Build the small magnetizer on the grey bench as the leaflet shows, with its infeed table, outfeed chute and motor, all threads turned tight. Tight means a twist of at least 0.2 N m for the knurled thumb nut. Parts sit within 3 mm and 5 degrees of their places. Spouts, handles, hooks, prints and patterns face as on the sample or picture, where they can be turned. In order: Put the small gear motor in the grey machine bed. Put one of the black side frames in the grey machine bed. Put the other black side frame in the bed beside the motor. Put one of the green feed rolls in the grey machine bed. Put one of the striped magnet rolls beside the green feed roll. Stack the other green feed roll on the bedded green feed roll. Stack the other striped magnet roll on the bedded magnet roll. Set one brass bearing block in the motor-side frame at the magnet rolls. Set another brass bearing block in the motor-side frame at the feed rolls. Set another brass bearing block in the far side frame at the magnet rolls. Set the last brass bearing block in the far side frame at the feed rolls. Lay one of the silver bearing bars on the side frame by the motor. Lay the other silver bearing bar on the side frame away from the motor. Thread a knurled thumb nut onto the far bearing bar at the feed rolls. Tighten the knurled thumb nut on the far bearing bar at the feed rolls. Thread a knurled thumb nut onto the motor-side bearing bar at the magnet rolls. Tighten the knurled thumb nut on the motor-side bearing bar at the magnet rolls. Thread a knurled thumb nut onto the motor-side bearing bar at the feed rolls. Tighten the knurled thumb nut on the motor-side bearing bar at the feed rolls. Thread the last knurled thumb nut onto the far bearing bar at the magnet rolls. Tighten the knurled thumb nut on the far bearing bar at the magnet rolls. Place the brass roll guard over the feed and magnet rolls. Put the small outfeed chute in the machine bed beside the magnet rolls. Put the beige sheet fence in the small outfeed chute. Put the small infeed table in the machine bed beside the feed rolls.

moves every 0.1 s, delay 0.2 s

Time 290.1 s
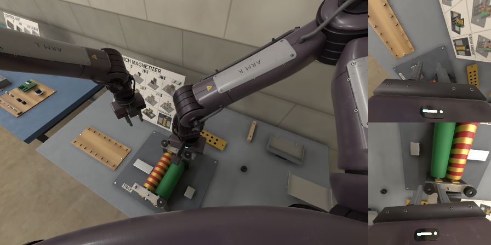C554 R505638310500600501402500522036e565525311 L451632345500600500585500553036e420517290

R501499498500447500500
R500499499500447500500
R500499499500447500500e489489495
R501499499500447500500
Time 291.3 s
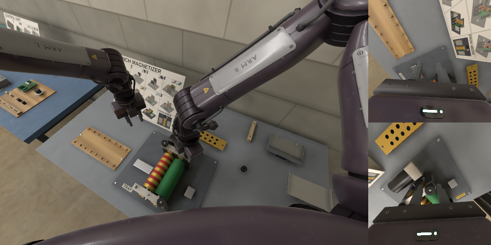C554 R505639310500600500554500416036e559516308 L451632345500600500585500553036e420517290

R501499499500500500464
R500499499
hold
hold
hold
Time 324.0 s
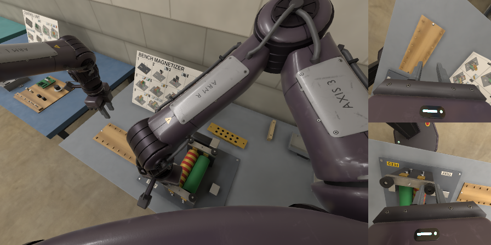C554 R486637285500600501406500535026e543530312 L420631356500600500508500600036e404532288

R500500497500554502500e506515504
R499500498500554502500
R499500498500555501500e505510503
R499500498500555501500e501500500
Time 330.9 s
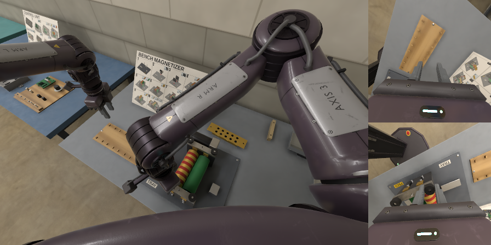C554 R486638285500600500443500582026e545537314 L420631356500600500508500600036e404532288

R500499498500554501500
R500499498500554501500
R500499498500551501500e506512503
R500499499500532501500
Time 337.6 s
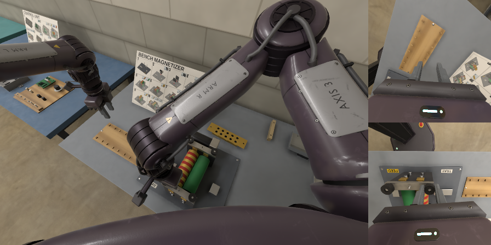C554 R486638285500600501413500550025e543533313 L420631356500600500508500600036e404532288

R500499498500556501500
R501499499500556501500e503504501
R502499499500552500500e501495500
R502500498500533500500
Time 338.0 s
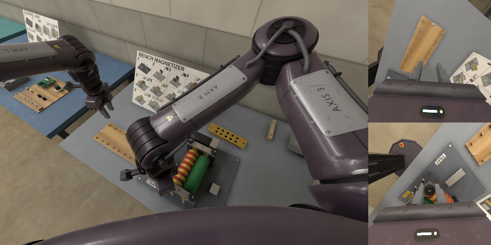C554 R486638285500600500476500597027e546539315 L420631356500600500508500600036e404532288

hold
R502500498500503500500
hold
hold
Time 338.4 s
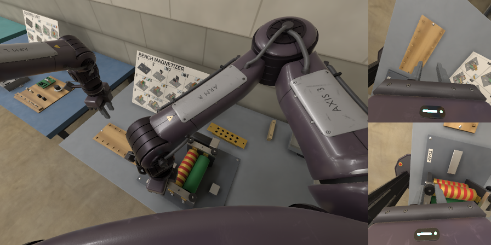C554 R485638285500600501524499597026e545539315 L420631356500600500508500600036e404532288

R502500498500513500500
R501500498500527500500
R501500498500531501500e504508502
R501500498500530501500
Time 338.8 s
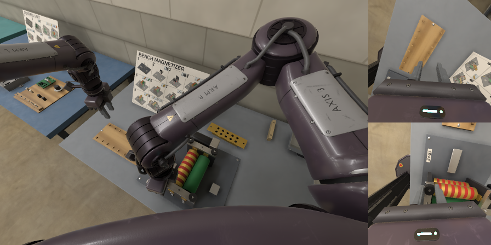C554 R486638285500600501532499595026e546539315 L420631356500600500508500600036e404532288

R501499498499520500500
hold
hold
R500499499500501501510
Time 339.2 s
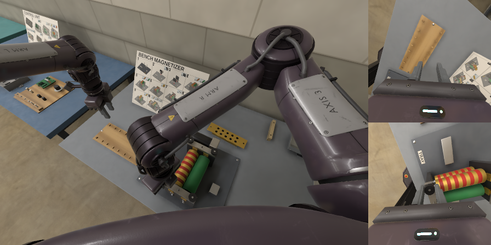C554 R486638285500600500565500576026e546542315 L420631356500600500508500600036e404532288

hold
R500499499500501500500
hold
hold
R501500499
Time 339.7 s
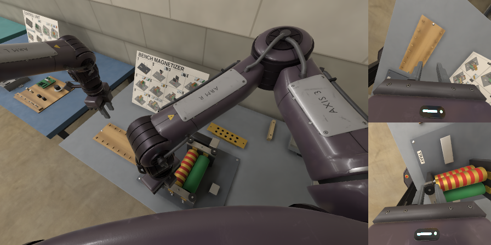C554 R485638285500600500566500575031e546542316 L420631356500600500508500600036e404532288

R502498499
R502489499e502484498
R502479500500500500534e502471495
R507472504e513473496
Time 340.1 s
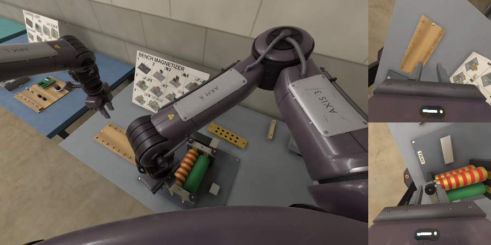C554 R486637285500600500567500574036e547542316 L420631356500600500508500600036e404532288

R513469511500499500500
R524475522500498500500
R534484532500497500500e545478493
R538494536500497500500e544480490
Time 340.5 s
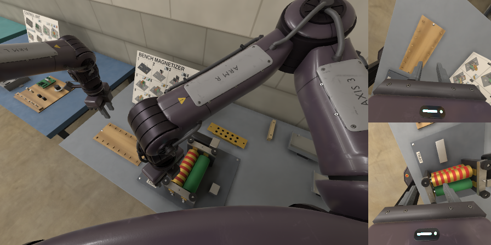C554 R490625289500600500566500575070e552531314 L420631357500600500508500600036e404532288

R538501536500497500500e542493492
R538507535500497500500e539503493
R537509536500497500500e535505492
R538510536501497500500
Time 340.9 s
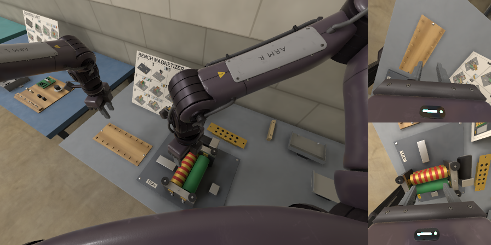C554 R505623305499600500562501578070e571525310 L420631356500600500508500600036e404532288

R538511536501497500500
R538512535500497499500e525513494
R538513535500497499500e521512494
R537514534501497500500
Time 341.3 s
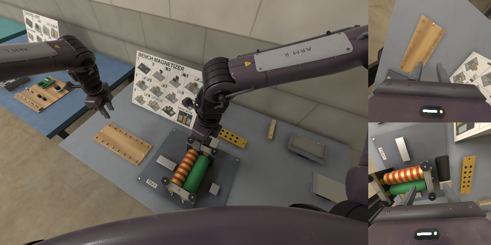C554 R522628321499600500559501581070e587527306 L420631356500600500508500600036e404532288

R536515533501497500500
R536518531
R535523530500499499500
R532529527e505523503
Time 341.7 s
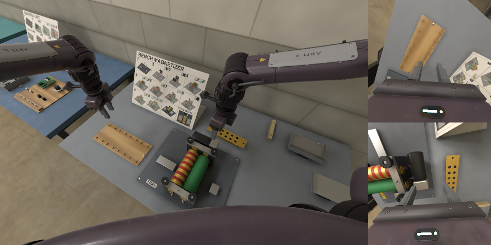C554 R538635336499600500555501584070e596532303 L420631356500600500508500600036e403532288

R530535523501500500500e505529503
R527540518
R521541514501501500500
R513535509e494526506
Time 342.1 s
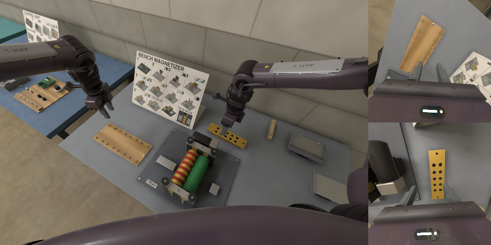C554 R552649348500600499555501584070e599541303 L420631356500600500508500600036e403532288

R506525504e496522504
R502512500
hold
hold
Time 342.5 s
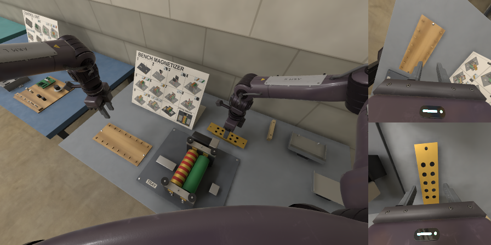C554 R558663352500600500555500583070e598551304 L420631356500600500508500600036e403531288

hold
R500500499
hold
R500505499
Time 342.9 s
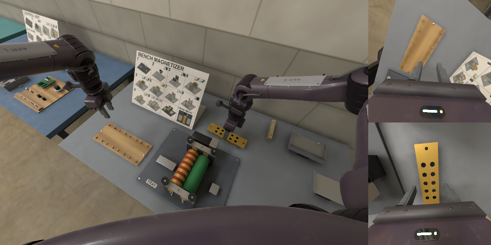C554 R558663352500600500555500583070e598551304 L420631356500600500508500600036e403531288

R499514500500501500500
R500520500
R500519499
R500514499
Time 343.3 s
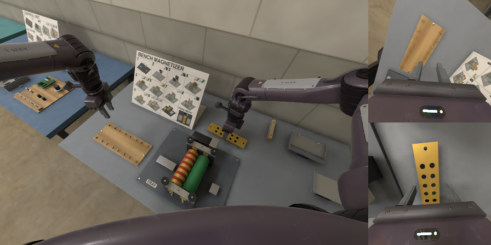C554 R557668352500600500556500583070e597553305 L420631356500600500508500600036e403532288

hold
hold
R500498499500500500497
hold
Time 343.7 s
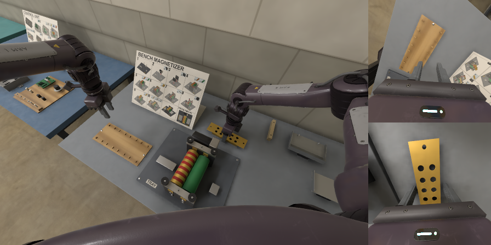C554 R557673352500600500556500583070e595557306 L420631356500600500508500600036e403531288

hold
hold
R500500499501500500497
hold
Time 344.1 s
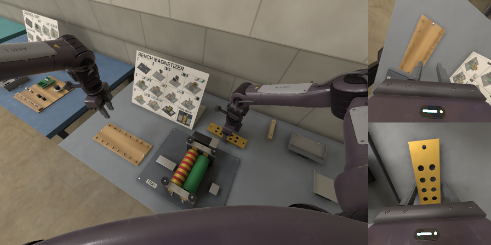C554 R557673352500600500556500583067e595557306 L420631356500600500508500600036e403532288

R500499498500500500497
hold
R499499499500500500497
hold
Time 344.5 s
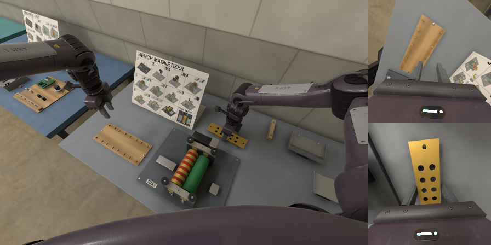C554 R557673352500600500556500583061e595557306 L420631356500600500508500600036e403532288

R500499499500500500497
hold
R501499499500500500497
hold
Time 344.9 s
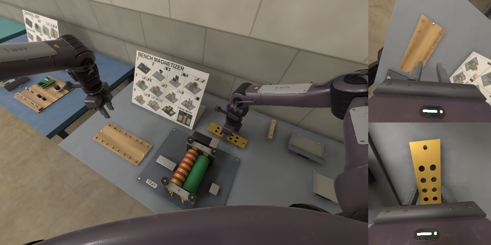C554 R557673352500600500556500583056e595557306 L420631356500600500508500600036e403532288

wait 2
R500489499
R499479498500499500500
R495469496500494500500e503483500
R492463493500489500500e502479499 Le504502504
R490461491500485500500e502478498
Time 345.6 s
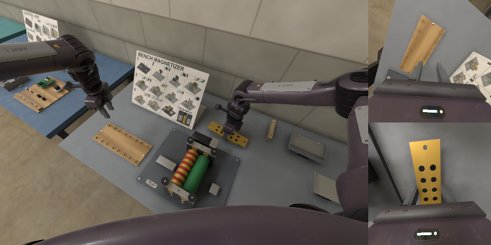C554 R557669352500600500556500583056e597555305 L420631356500600500508500600036e403531287

R488462489500483500500
R487464488500482500500
R486467487500482500500
R484469485500482500500
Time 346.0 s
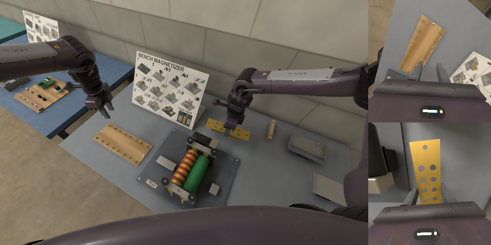C554 R553653349500600500536500593056e599546303 L420631356500600500508500600036e403532288

R482472482500482500500
R481474480500482500500e493486501
R480477479500483500500e493486501
R479479477500483500500e491487502
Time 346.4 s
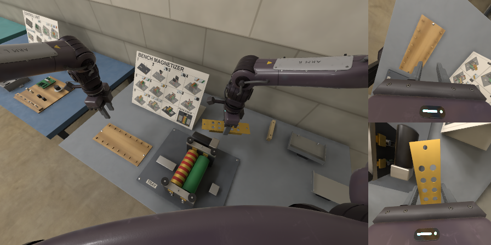C554 R546640342500600500509500600056e600539301 L420631356500600500508500600036e403532288

R478481475500482500500
R478483475500482500500
R478485474499482500500
R477487474499482500500
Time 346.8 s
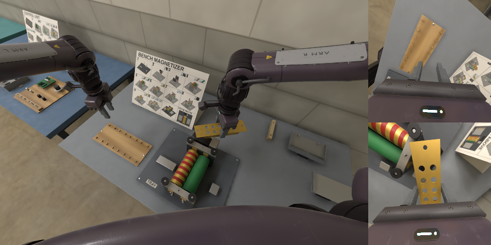C554 R537630333500600501482499598056e598532301 L420631356500600500508500600036e403532288

R477489473500482500500
R476491472500483500500
R476493472500483500500
R477496472500482500500e479493508
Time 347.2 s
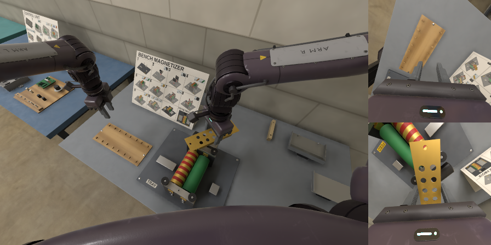C554 R527625322500600500456500590056e593529303 L420631356500600500508500600036e403532288

R478499472500482500500e478494508
R479503474500482501500e477498508
R482508475500482500500e477501509
R485514477500483500500e477506510
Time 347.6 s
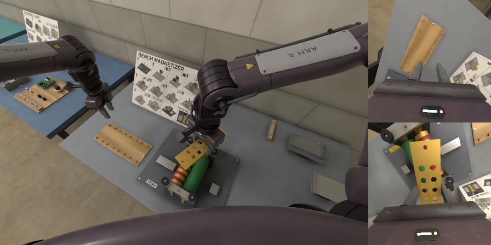C554 R516624310500600500433500574056e584526307 L420631356500600500508500600036e404532288

R487520479500485501500e478509509
R492522485500489501500
R497520492500494500500
R499511497500498500500
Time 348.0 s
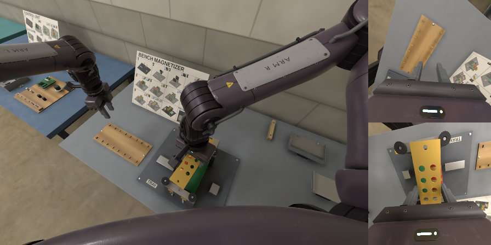C554 R509630300500600500416500554056e574528311 L420631356500600500508500600036e404532288

R501503498
hold
hold
R501502499
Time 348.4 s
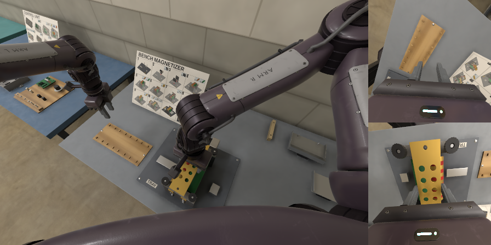C554 R508636298500600500413500550056e571531313 L420631356500600500508500600036e404532288

R500506500
R500507500
R501506499
hold
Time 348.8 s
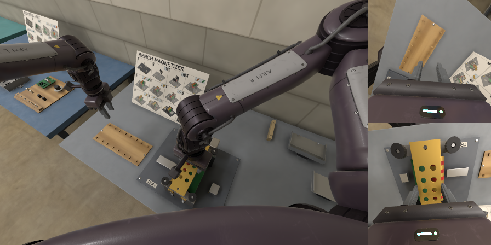C554 R508637298500600500413500550056e570532313 L420631356500600500508500600036e404532288

hold
R501499499
R501499499500499500500
hold
hold
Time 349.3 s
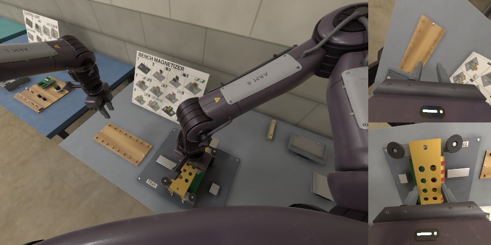C554 R508639298500600500413500550056e570533313 L420631356500600500508500600036e404532288

R501502499
R501505499
R500504499
hold
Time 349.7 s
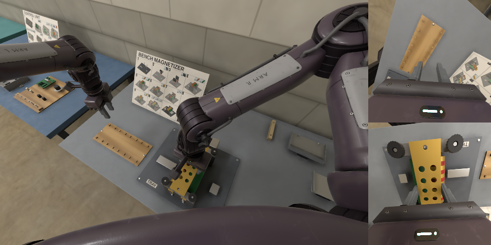C554 R508640298500600500413500549056e570534313 L420631356500600500508500600036e404532288

hold
R500500499500500501510
hold
hold
hold
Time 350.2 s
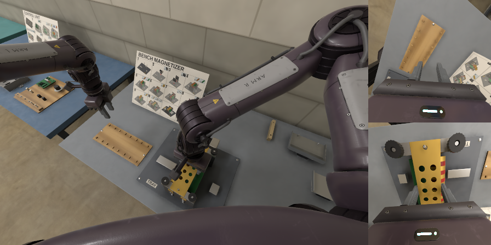C554 R508641299500600500413500549056e570534314 L420631356500600500508500600036e404532288

R501499499
R501494499
R501488498
R501486498
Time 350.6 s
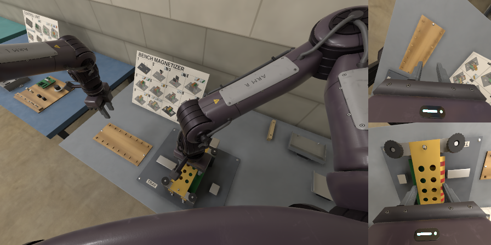C554 R508641299500600500413500549066e570535314 L420631356500600500508500600036e404532288

R501487499500504499500
R501492500500520500500
R501497499500538500500e504505501
R501499499500546500500
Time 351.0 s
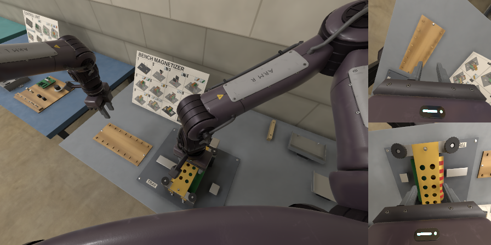C554 R508636299500600500414500551066e571532313 L420631356500600500508500600036e404532288

R501500499500547500500
R501500499500547500500e502508501
R502498499500545500540
R510494500500531500540
